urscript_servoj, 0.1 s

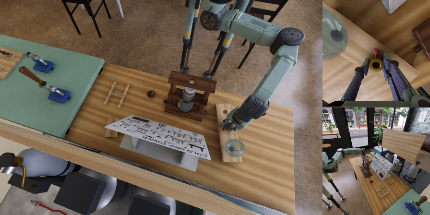R joints -72 96 91 94 85 89 16, 718 228 66, 0 1 -100, -61 -79 -1, 33. Torso joints 582. Base. Camera 1025 -12 843, -36 -15 -92, -31 95 -3
servoj([-1.2535, 1.6776, 1.5902, 1.6434, 1.4753, 1.5483, 0.2738])
rq_move(185)
set_torso([0.582])
set_base([0.000, 0.000, 0.0000])

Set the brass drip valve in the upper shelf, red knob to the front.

servoj([-1.2537, 1.6839, 1.5837, 1.6421, 1.4682, 1.5546, 0.2750])
rq_move(205)
